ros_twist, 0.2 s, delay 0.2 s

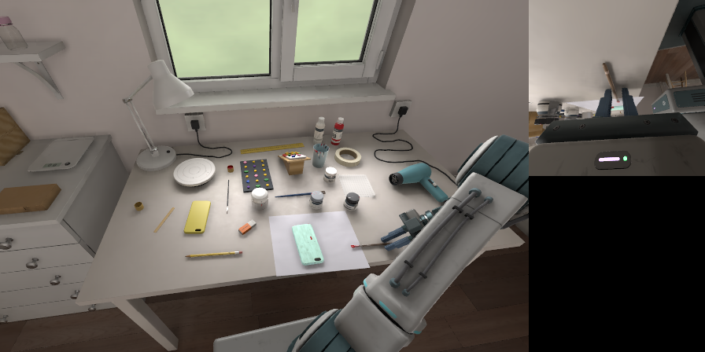R 326 -325 766, 10 70 -70, -99 13 0, 18. Base. Head -11 42. Camera 5 134 1421, 72 -14 -67, -20 -98 0

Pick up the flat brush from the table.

twist: {linear: {x: 0.000, y: 0.000, z: 0.000}, angular: {x: 0.00, y: 0.00, z: 0.00}}
gripper: {position: 0.009}
cmd_vel: {linear: {x: 0.000, y: 0.000}, angular: {z: 0.00}}
head: {pan: 0.00, tilt: 0.00}
